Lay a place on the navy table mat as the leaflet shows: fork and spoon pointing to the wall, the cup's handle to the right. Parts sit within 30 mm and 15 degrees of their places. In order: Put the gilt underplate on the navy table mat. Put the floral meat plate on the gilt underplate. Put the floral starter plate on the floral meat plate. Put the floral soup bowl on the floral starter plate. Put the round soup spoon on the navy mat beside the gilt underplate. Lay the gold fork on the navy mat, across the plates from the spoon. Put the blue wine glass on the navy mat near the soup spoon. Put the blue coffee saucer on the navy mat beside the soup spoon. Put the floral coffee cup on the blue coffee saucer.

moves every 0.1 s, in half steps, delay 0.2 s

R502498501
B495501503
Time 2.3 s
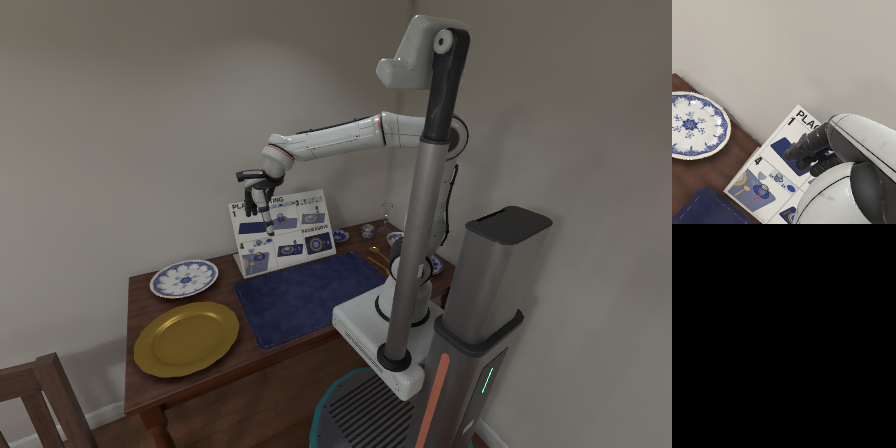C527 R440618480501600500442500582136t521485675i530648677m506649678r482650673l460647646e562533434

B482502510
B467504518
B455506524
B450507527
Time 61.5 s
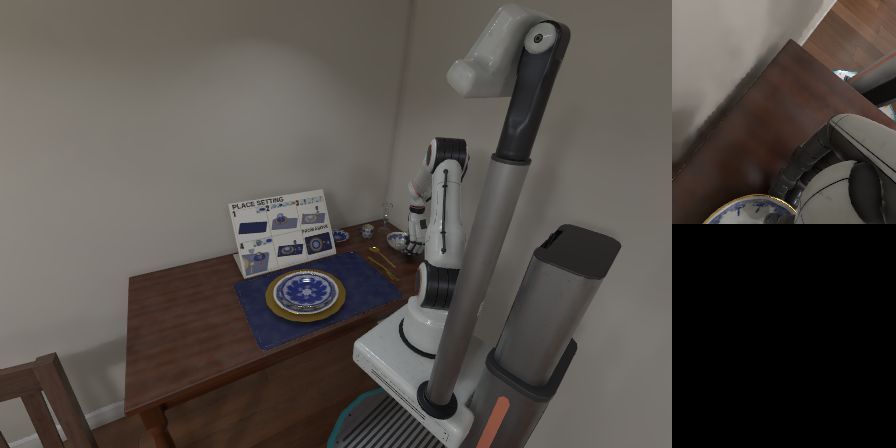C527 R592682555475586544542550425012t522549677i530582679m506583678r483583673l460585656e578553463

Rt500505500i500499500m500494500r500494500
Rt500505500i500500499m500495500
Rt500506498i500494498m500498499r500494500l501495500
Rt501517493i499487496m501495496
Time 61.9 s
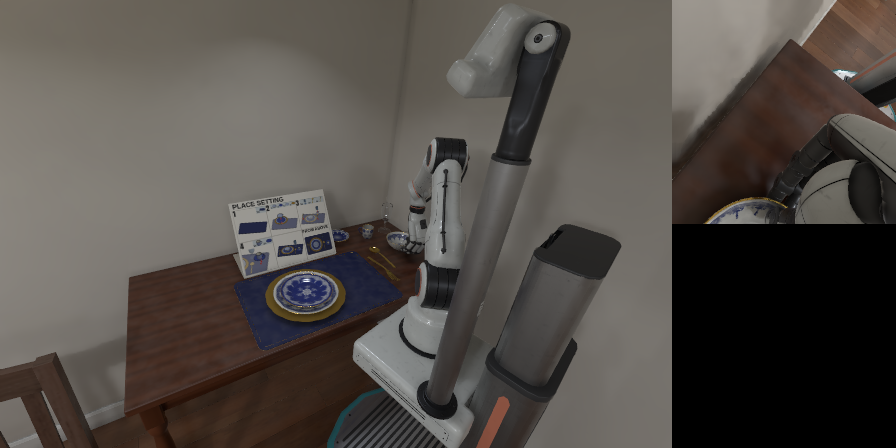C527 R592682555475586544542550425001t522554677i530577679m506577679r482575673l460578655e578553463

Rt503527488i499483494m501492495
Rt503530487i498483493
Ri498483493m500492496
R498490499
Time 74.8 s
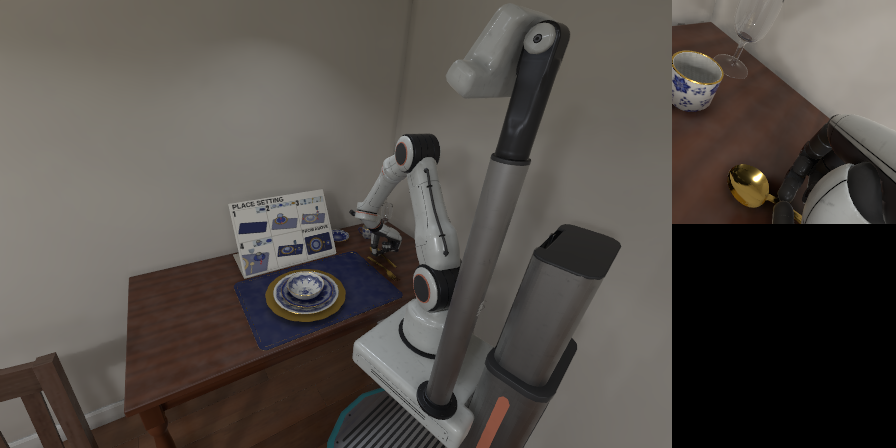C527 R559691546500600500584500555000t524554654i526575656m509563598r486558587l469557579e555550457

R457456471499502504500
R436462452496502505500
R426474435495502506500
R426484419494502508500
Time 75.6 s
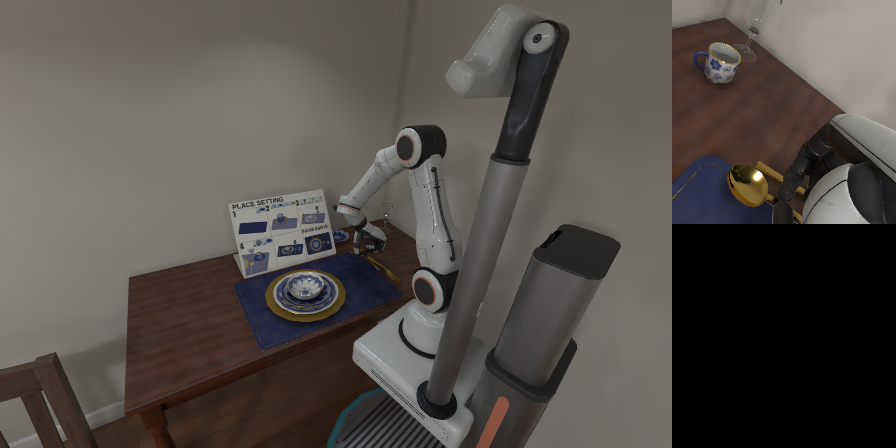C527 R536680524493600497585507553000t525554654i527575657m509562598r486558587l469557579e552542442

R466506390494504508500
R474510394494502508500
R480520408494502505500
R486530436495502504500
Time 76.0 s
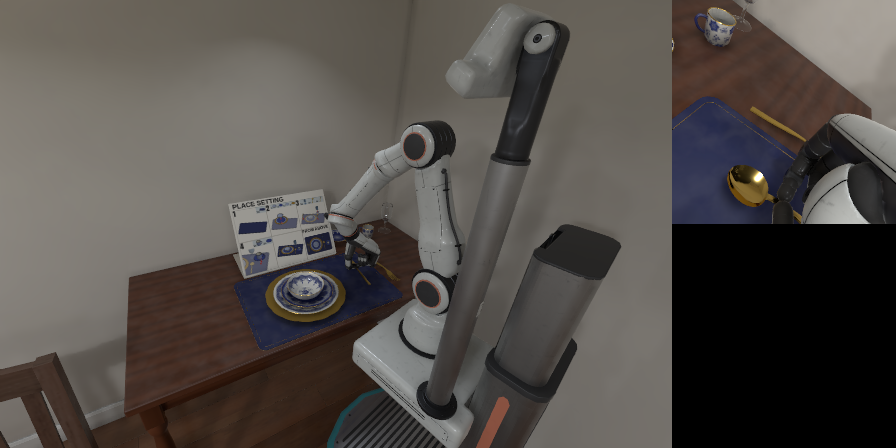C527 R526681500489599495586512550000t525554654i527575657m509562598r486558587l469557579e552538430

R493534464495502504500
R498530486
R501522496
R503512500
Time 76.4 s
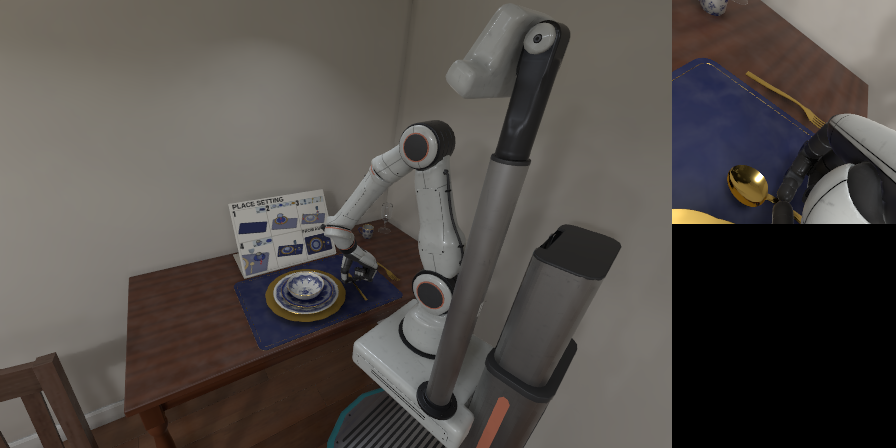C527 R523687488487599494586514548000t525554654i527575657m509562598r486558587l469557579e551537427

R502506501
hold
hold
R500500500
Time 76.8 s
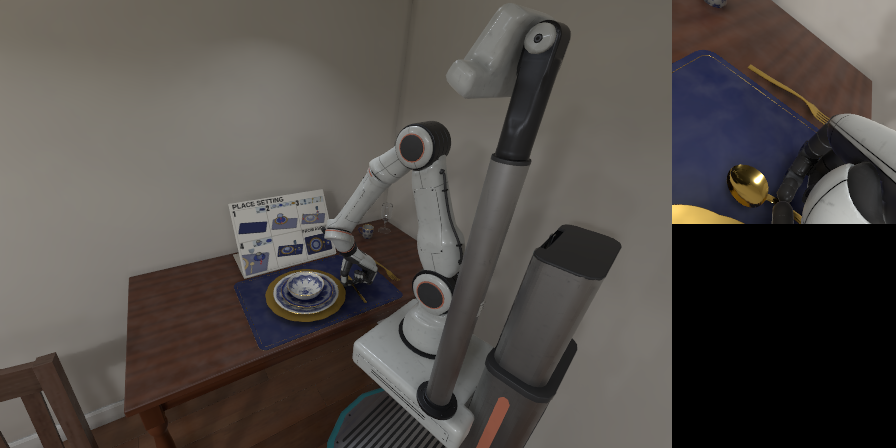C527 R523689488486599493586515548000t525553654i527575656m509562598r486558587l469557579e549538429

hold
hold
hold
R500498500
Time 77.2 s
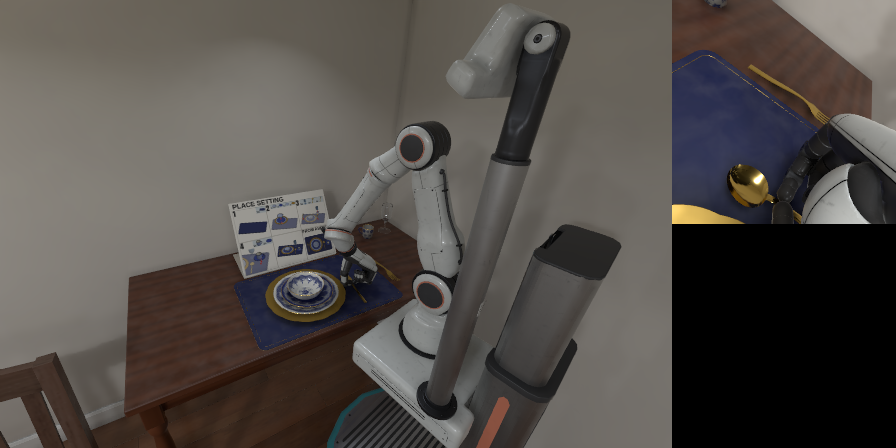C527 R523689488486599493586515548000t525554654i527575656m509562598r486558587l469557579e549538429

hold
hold
R503500500
Rt501504498i500498499
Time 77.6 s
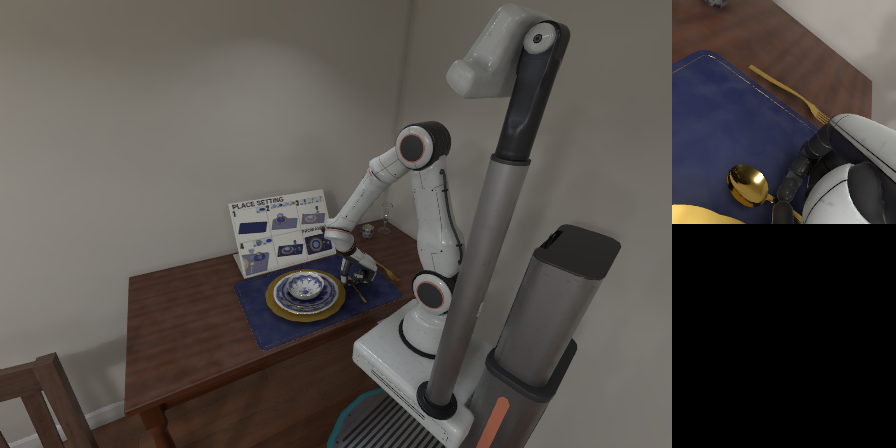C527 R523689488486599493586515548000t525554654i527575656m509562598r486558587l469557579e549538428

Rt501502499i500499499
Rt500499500i500501500
hold
Rt500498500i500502500
Rt500497500i500503500
Rt500496500i500504500
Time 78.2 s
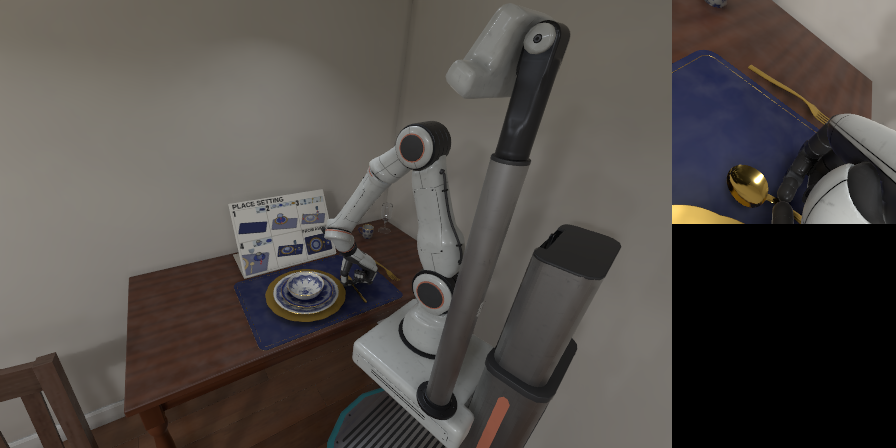C527 R523689488486599493586515548000t525553654i527576656m509562598r486558587l469557579e549538429

Rt500494500i499508500m500500503r500500503l500500502
Ri498507500m500499505
Rt500499500m500499505r500500503l500500502
Rm500500503r500500503l500500502
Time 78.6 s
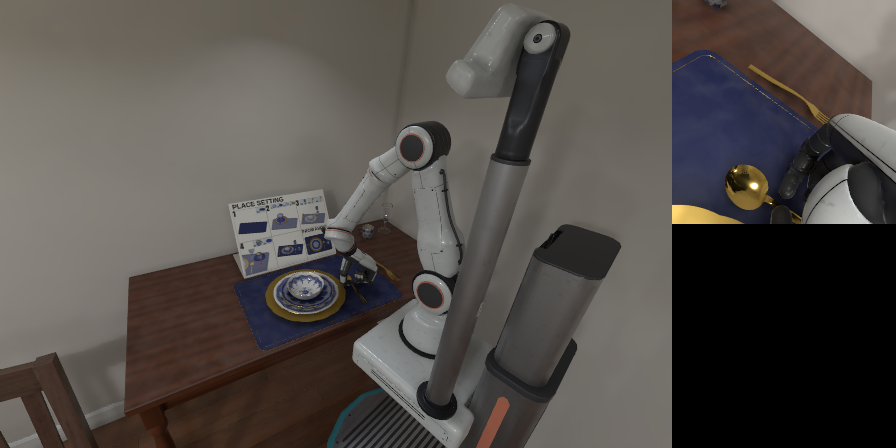C527 R523689488487599493586515548004t524547654i526583656m509562600r486558589l469556580e549538429

Rm500500502r500500503l500500502
Rr500500503l501500502
hold
Rm499500501l501499501
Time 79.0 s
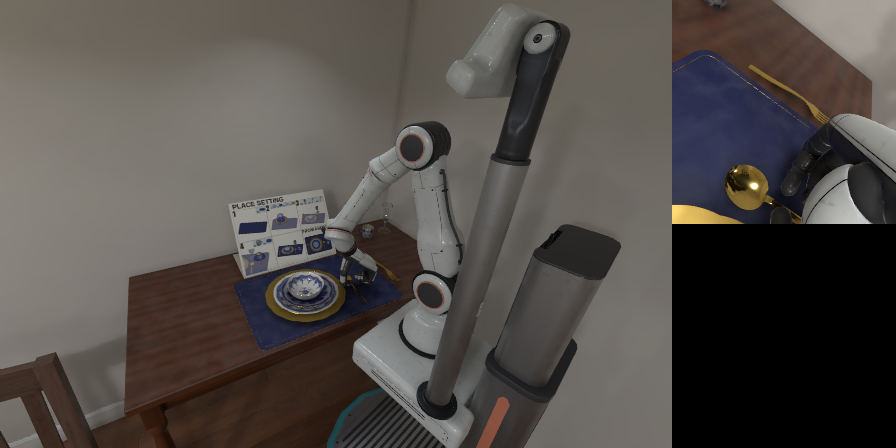C527 R523689488486599493586515548005t524547654i525586656m509561604r486558593l469556583e549538429

Rt500499500i500501500l500499501
R502494501t500495500i499505500
R503486500
R514472511501498498500t500497500
R532456527502498497500i500501500
R554456547504496495500
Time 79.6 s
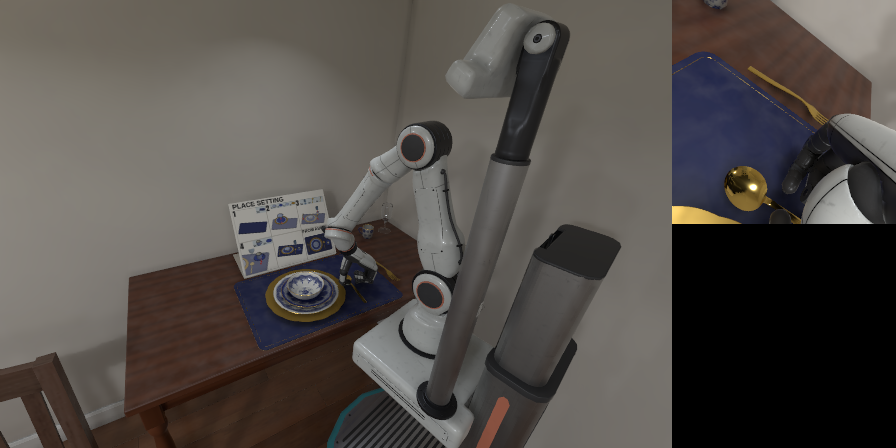C527 R523688488486599493586515548011t524544655i525590656m508561605r486557594l469555584e550538428

R575466566503494492500
R589480577506494489500
R593494582509494489500
R591508581509494489500
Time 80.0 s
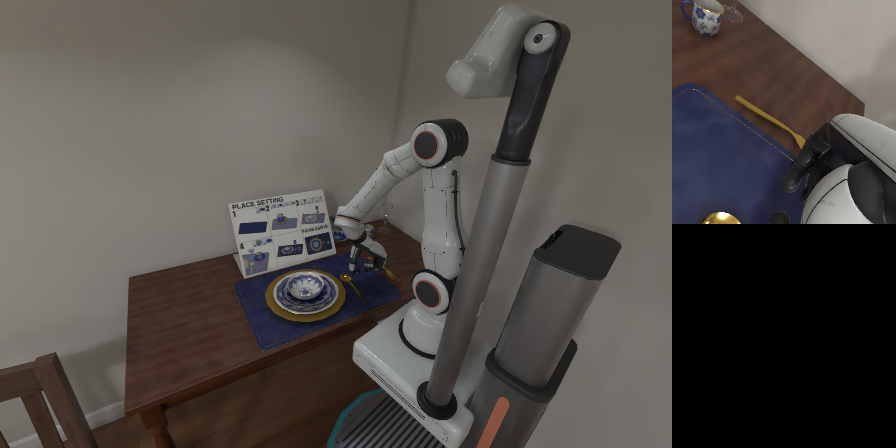C527 R534679498490599494585512552012t524543654i525591657m508561605r486557594l469555584e558536425

R585522574509496489500
R565526556510496490500
R543524536509498492500
R521516519
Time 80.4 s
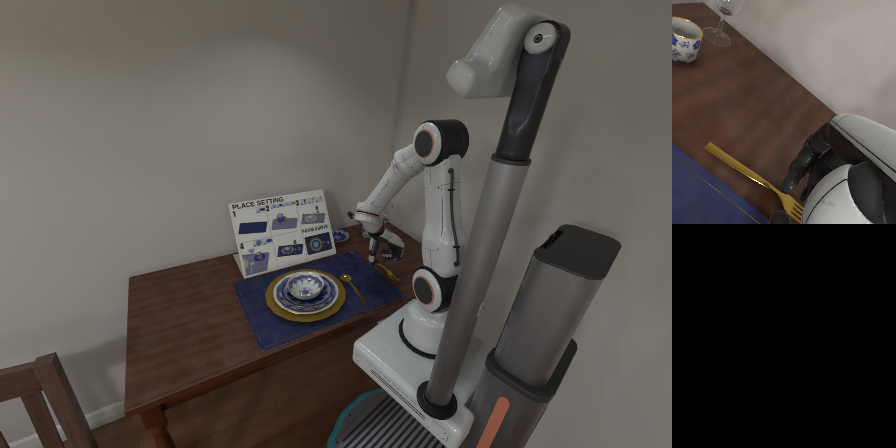C527 R555681515496600496583505556012t524543654i525591657m508561605r486557594l469555584e560537432

hold
hold
hold
hold
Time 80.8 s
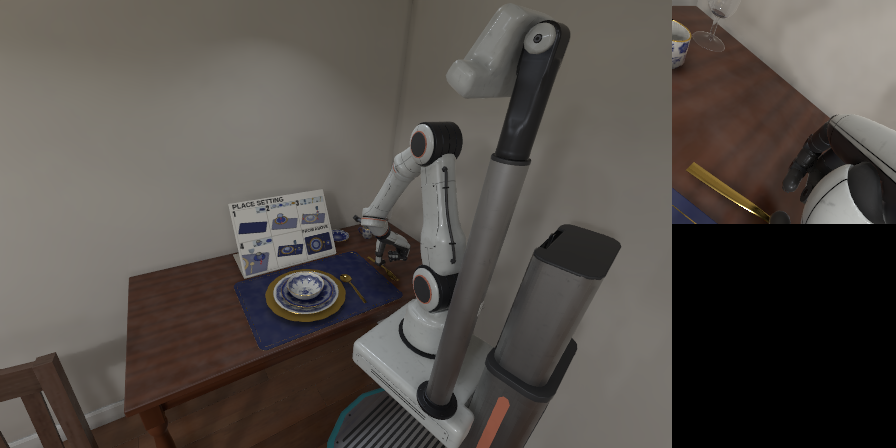C527 R561685520499600499582501557012t524543654i525591657m508561605r486557594l469555584e559539438

R498506496500502500500
R495512494500504500500
R493522492500506500500
R493528492500506500500
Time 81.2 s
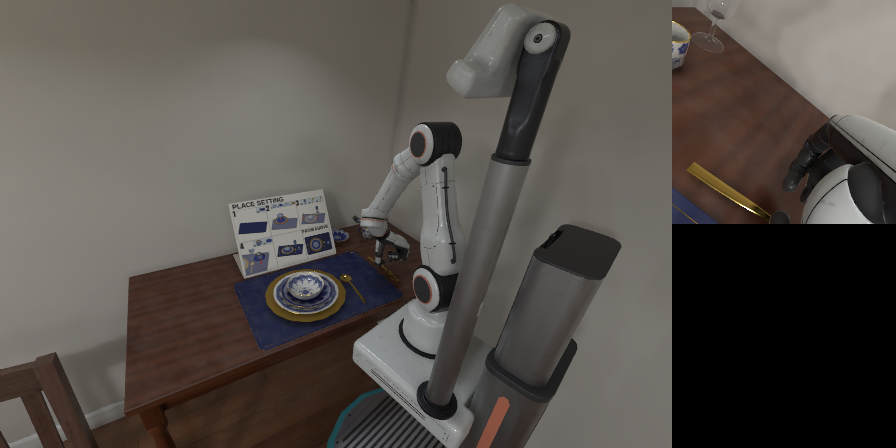C527 R561685520500600500583500556012t524543654i525591657m508561605r486557594l469555584e559539438

R496522495
R500514497
hold
hold
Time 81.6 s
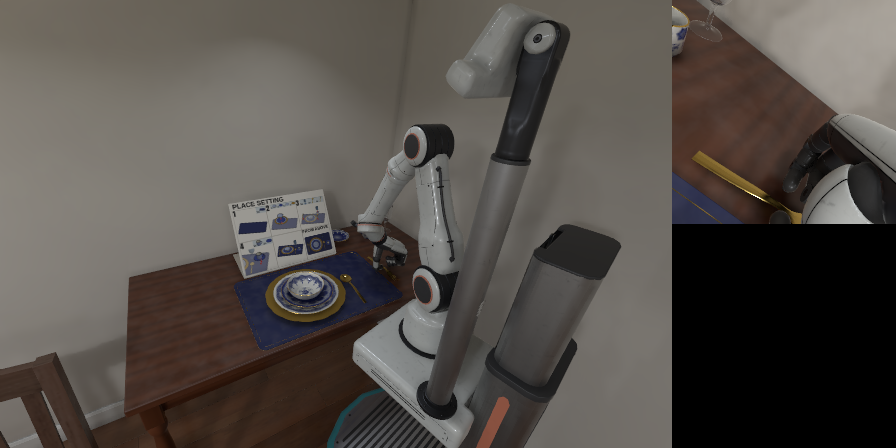C527 R559690519500600500585500553012t524543654i525591657m508561605r486557594l469555584e556541442

hold
Rt500505500i500495500
hold
Ri500495500
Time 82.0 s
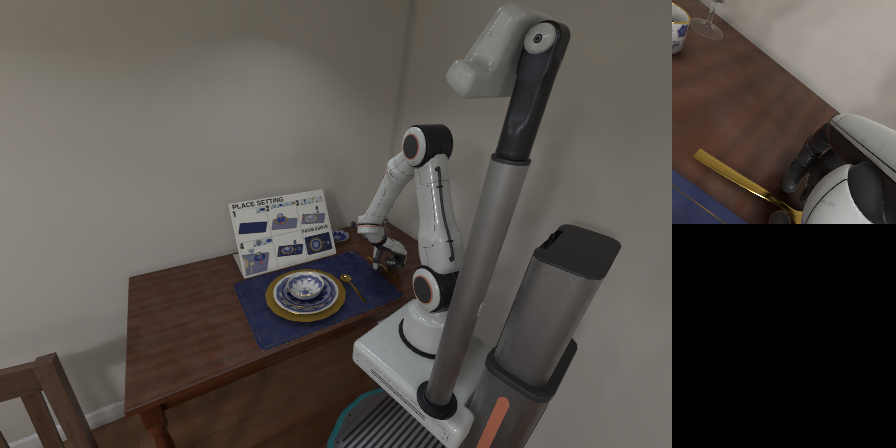C527 R559691519500600500584500553012t524543654i525590657m508561605r486557594l469555584e556542443

Rt500502500i501495500
Rt500502500i501495500
Rt500502500i501494500
Rt500503500i500494500
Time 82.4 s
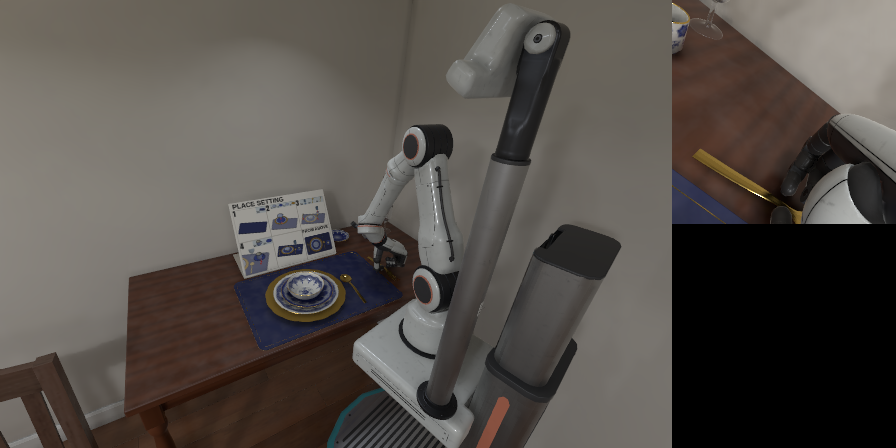C527 R559691519500600500584500554003t524548655i526585657m508561605r486557594l469555584e556542443

Rt500504500i500494499
Rt500504500i500494499
Rt500504500
Rt500499500m500501501
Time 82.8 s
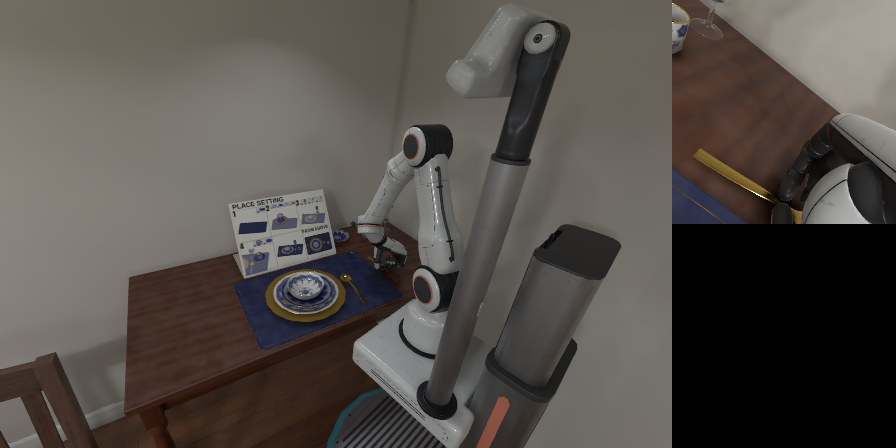C527 R559691519500600500584500554000t524552655i526578657m508561605r486557594l469555584e556542443

Rt501502498i501497498m500501500r500500499
Rm500501497r500500497l501501497
Rt500504498i500496498m500500496r500500496l501501496
Rt500503499i500497499m500500496r500500496
Rm500500496r500501497l500500498
